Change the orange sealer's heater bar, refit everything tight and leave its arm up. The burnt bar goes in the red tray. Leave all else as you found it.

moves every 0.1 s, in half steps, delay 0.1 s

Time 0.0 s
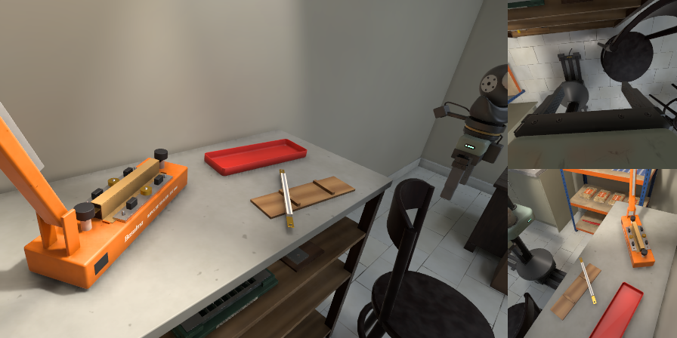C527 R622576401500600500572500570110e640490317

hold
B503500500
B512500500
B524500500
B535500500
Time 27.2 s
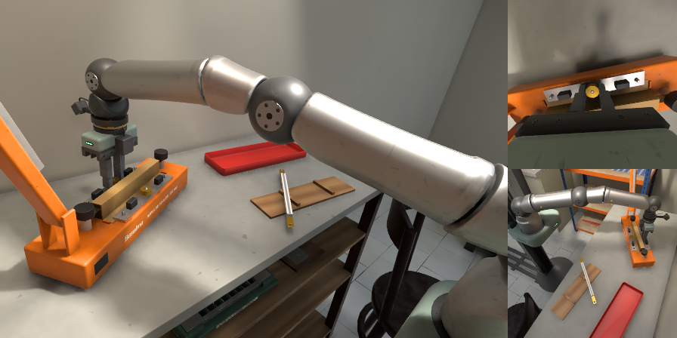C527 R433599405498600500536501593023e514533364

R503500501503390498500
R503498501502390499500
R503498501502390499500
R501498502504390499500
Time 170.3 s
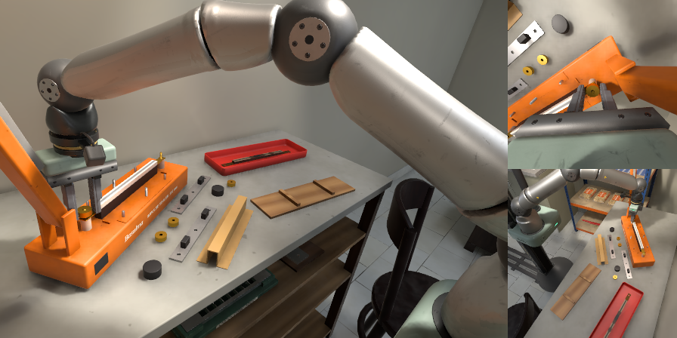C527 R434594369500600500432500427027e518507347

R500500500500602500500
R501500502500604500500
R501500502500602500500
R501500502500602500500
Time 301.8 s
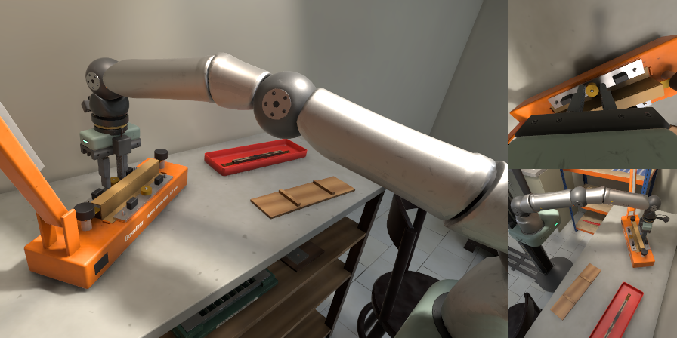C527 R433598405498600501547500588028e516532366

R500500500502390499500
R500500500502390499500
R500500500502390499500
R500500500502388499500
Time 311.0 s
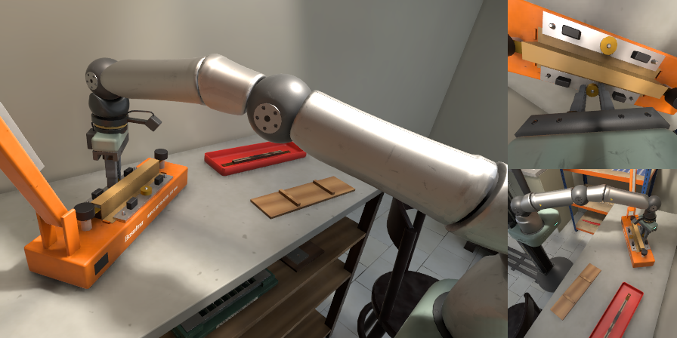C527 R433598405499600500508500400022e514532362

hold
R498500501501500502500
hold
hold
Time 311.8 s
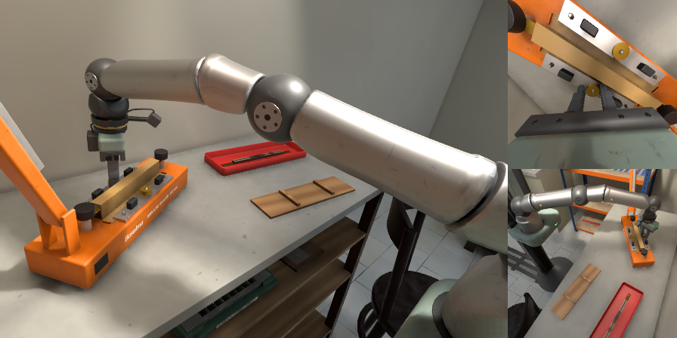C527 R433599405498600501548502412028e514532363

R498500501502392499500
R500500500502392499500
R502498499502392499500
R500500500502392499500
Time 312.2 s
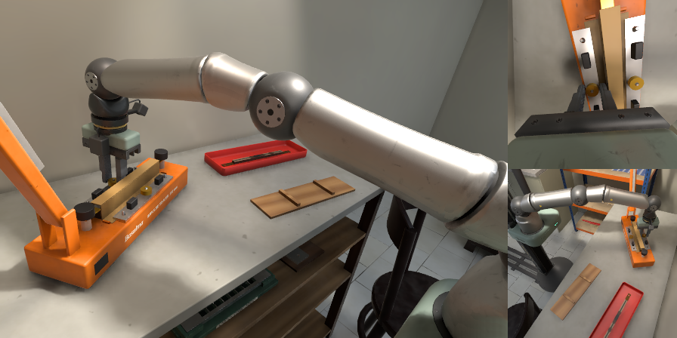C527 R433598405498600501594502466028e514532363

R500500500502392499500
R500500500502392499500
R500500500502392499500
R500500500502392499500
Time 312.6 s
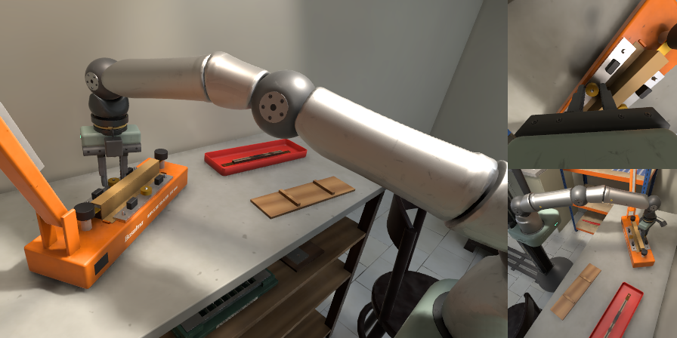C527 R433598405498600501583501556028e515531365

R500500500502394499500
R500500500501394497500
R500500500502392499500e503508512
R500500500502392499500
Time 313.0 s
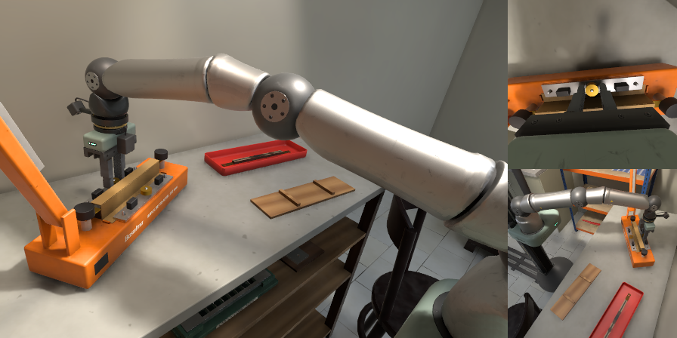C527 R433598405499600501516499599028e515532366

R500498500502392499500
R499500498502392499500
R500502500502392499500
R501502502502392499500
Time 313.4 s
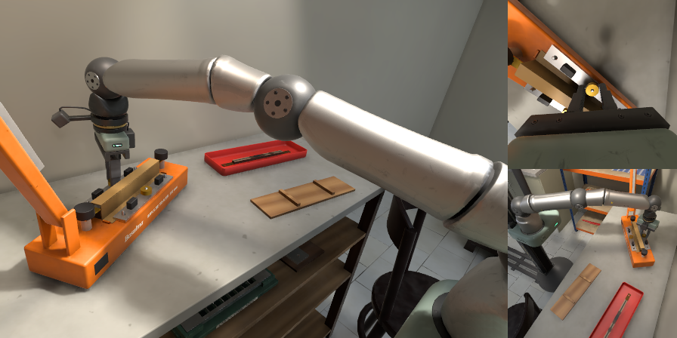C527 R433598405498600501437498578028e516533368

R500500500500392500500
R500498500502392499500
R500500500502392499500
R499500498500400500500
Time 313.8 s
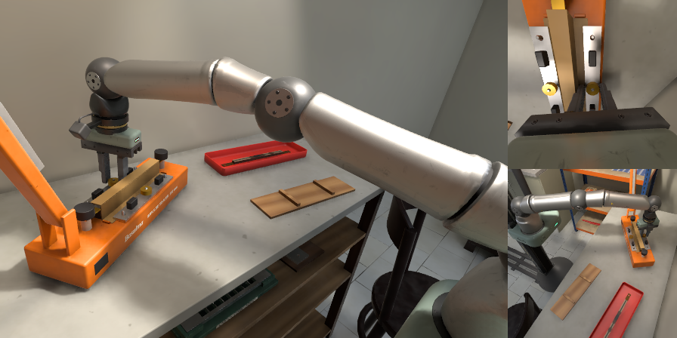C527 R433598405499600501400499506028e517534368

R501500502501438502500
R500500500500486500472
R500498500500542500500
R501500502500584500500
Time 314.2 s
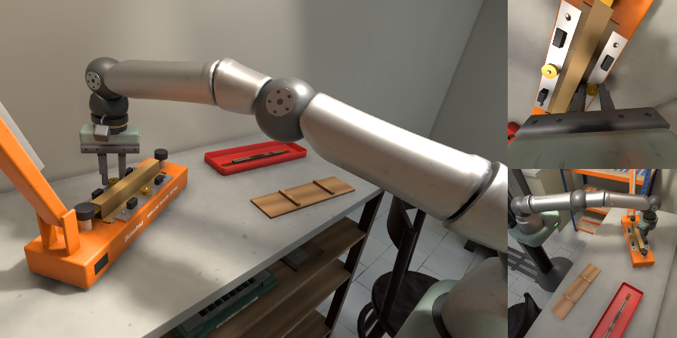C527 R433598405499600500403499475023e517534369

R501500502498600501500
R501500502498602501500
R501500502498604501500
R500500500498604501500
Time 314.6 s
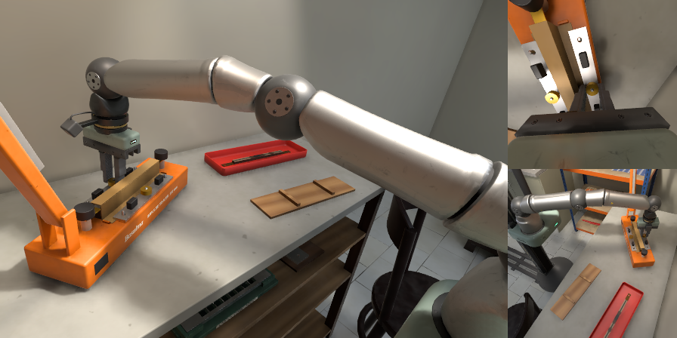C527 R433598405498600501412498547022e517533368

R500500500498602501500
R500500500498602501500
R500500500498602501500
R498500501498596501500
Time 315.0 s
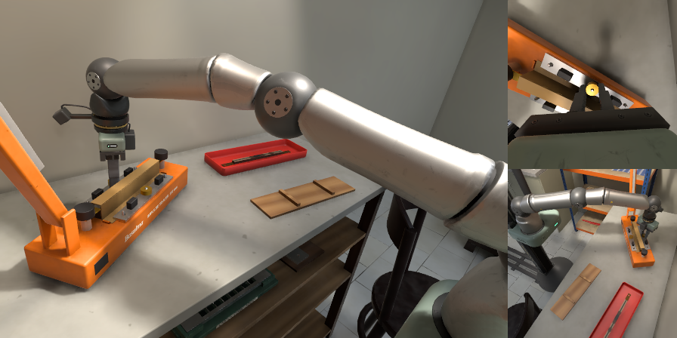C527 R433598405498600501472499596022e516532367

R498500501498574501500
R498500501500548500500
R498500501500536500500
R498500501498532501500
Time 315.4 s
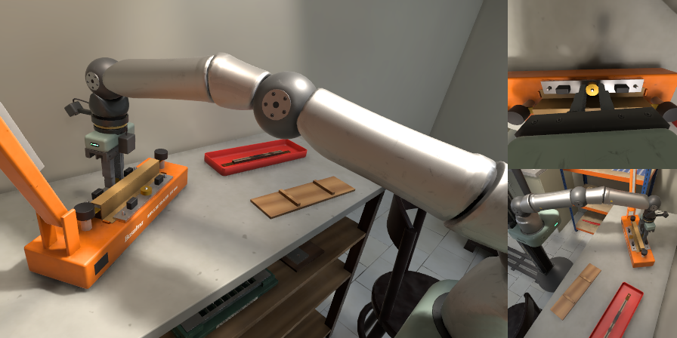C527 R433598405498600501522499598022e516532366

R499500503498532501500
R499502503500538500500
R499502503498562501500
R499502503498588501500
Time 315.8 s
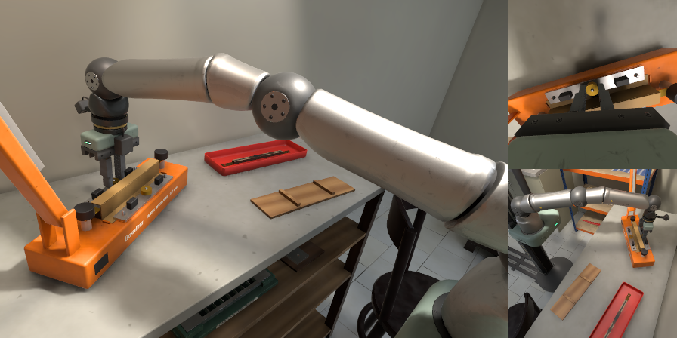C527 R433598405499600501550500587022e515532366

R499502503498600501500
R499502503498600501500
R499502503498584501500
R499502503498568501500
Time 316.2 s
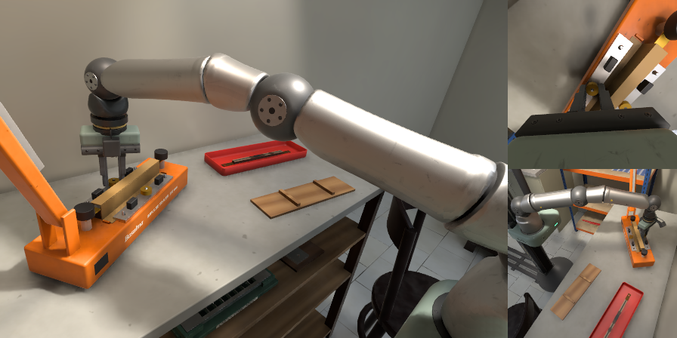C527 R433598405499600501595501531022e515532364

R501502504498562501500
R501500504498560501500
R501500504501560502500
R502500503501560502500
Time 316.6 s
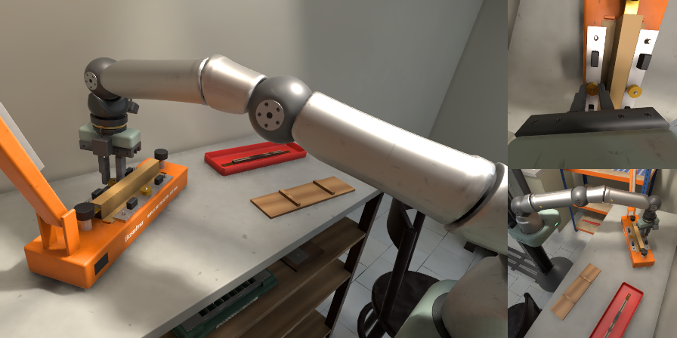C527 R433598405499600501599501484022e514533364

R502500503500560500500e503498505
R502500503500560500500
R502500503498560501500
R502500503498558501500
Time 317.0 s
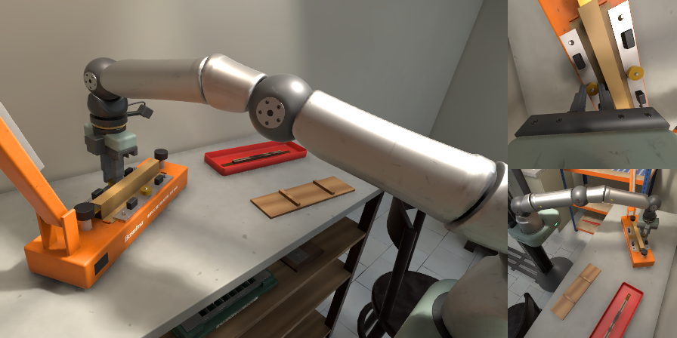C527 R433598405499600501584502446022e514532364

R502500503500558500500
R502500503500560500500
R502500503500560500500
R504500502500560500500
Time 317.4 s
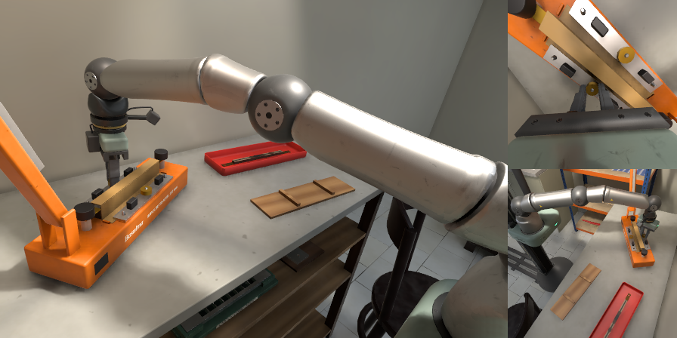C527 R433598405498600501547501412022e514532363

R504500502500560500500
R504500502500556500500
R504500502500534500500
hold
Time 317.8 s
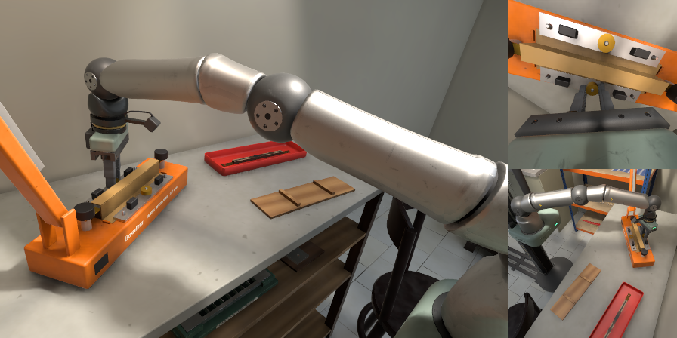C527 R433598405498600501506501400022e514532363

R504500502499502498500
hold
hold
R500500500500500500500
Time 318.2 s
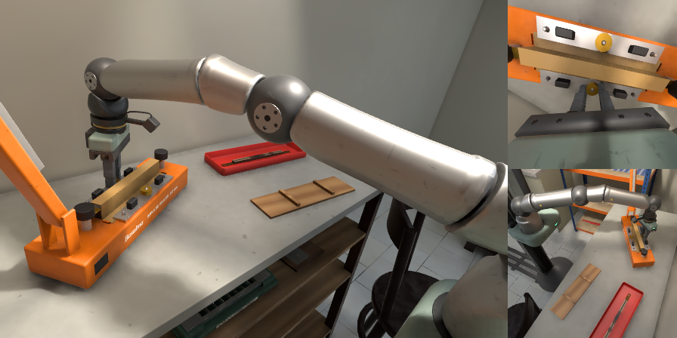C527 R433598405498600501504501400022e514533363

hold
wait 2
R501500502502450499510
R504500502502402499506
R503500501502386499500
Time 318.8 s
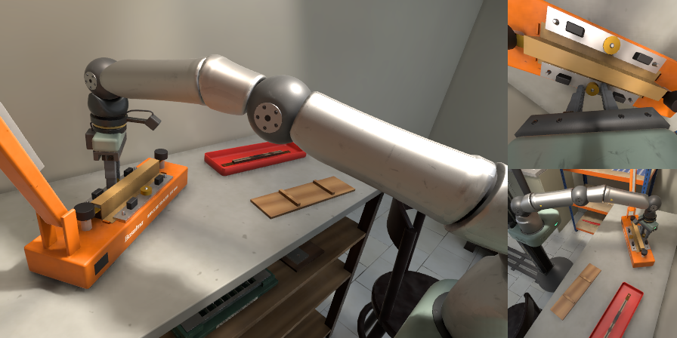C527 R433598405499600501530501405029e514533363

R500500500502386499500
R500500500502386499500
R500500500502392499500
R500500500502434499500
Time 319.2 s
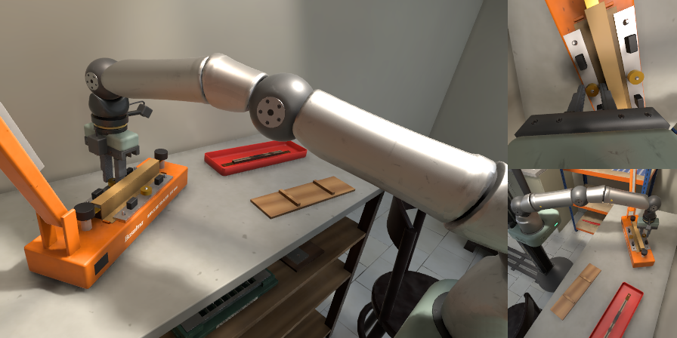C527 R433598405499600501592502462028e515532364

R500500500500482500472
R500500500498518501500
R500500500500540500500
R500500500500548500500
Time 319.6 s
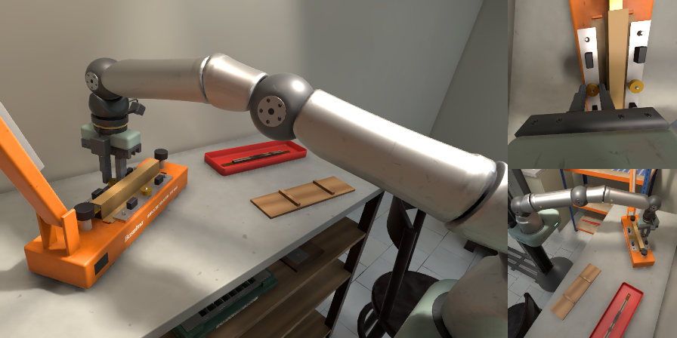C527 R433598405498600501595502470024e515532364

R500500500498550501500
R500500500498550501500
R500500500500548500500
R500500500500498500500
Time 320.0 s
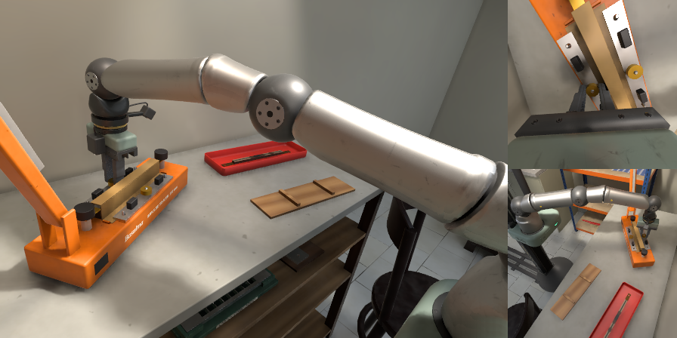C527 R433598405499600501581502441024e514532364

hold
hold
hold
hold
R500500500500498500510
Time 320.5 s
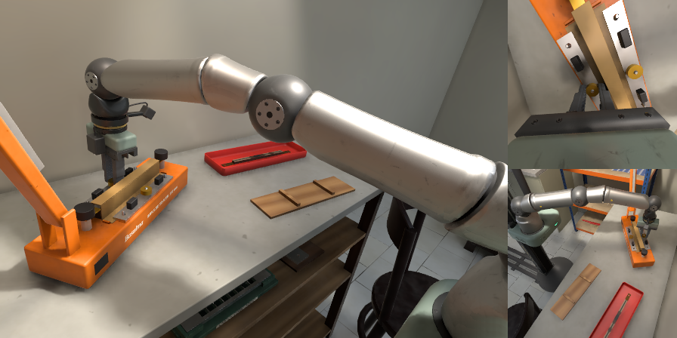C527 R433598405499600501581501441023e514533364

R500500500500498500507
hold
hold
hold
hold
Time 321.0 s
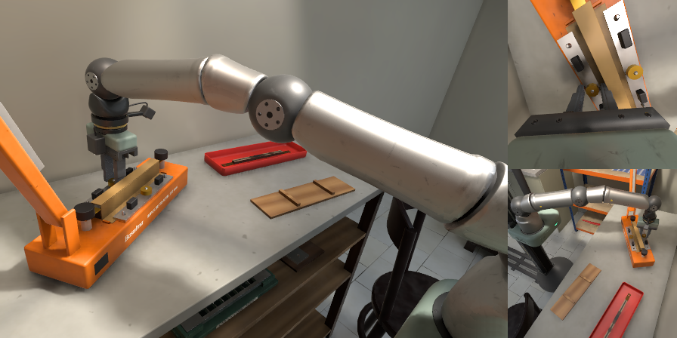C527 R433598405499600501581501442030e514533364

R500484500
R500468500
R500462500
R504466499500496500500
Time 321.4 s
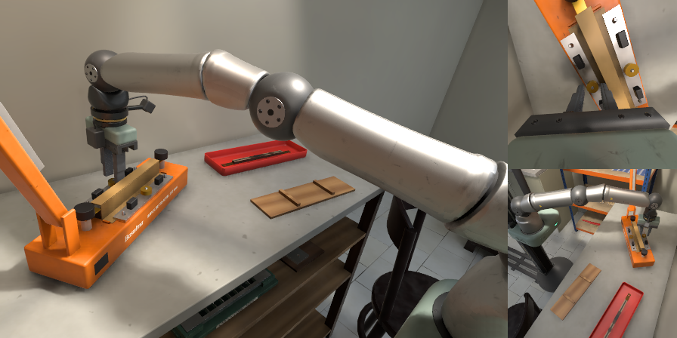C527 R433594405499600501581502442030e514532364

R517464496500486500500
R532458493500472500500
R548448489500458500500
R563442486499450498540
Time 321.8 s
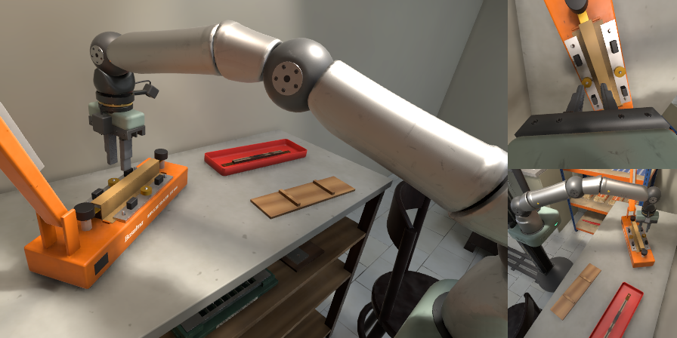C527 R438585404498600501589502455030e518520363

R571438488501446497540
R570440486499444498540
R569444487499442498539
R565452489499444498500
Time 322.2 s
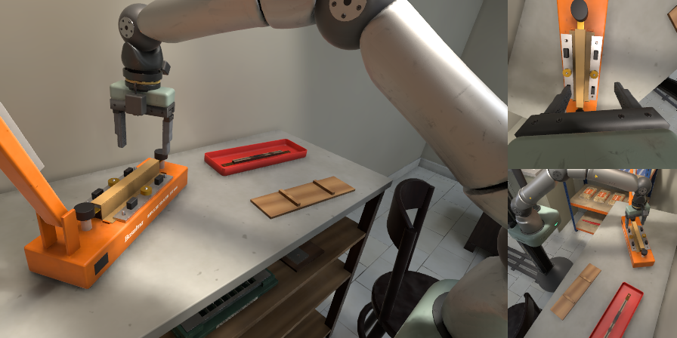C527 R454572401499600500600501496097e531496361

R549472491499454498500
R530490494499468498500
R513498498499484498500
R504500499
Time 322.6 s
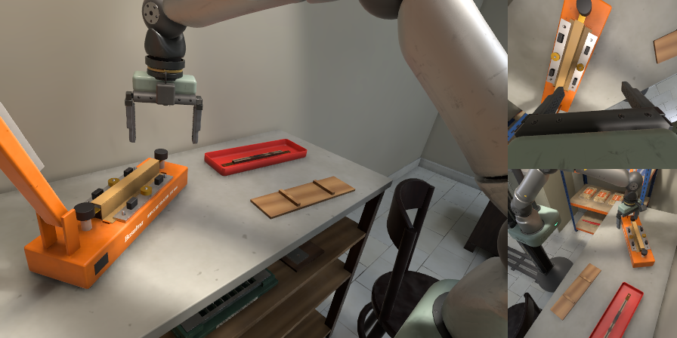C527 R463566399500600500597500526110e541486360

R500500500500500500500
hold
hold
hold
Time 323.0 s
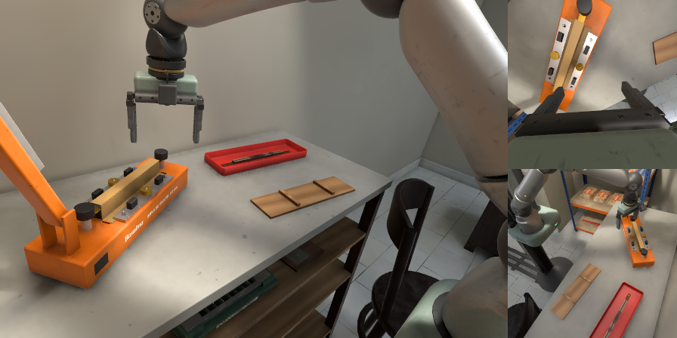C527 R463566399500600500596500528110e542485360

hold
hold
hold
hold
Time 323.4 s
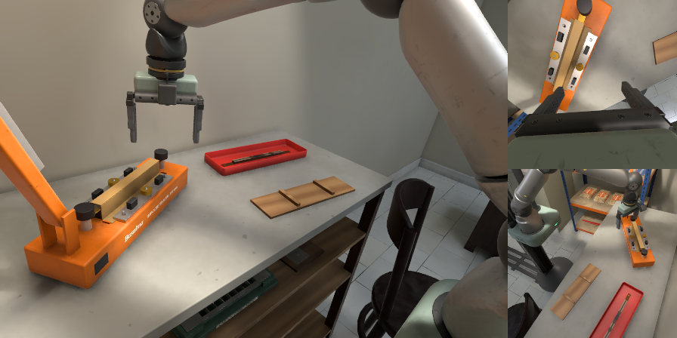C527 R463566399500600500596500527110e542486360

done
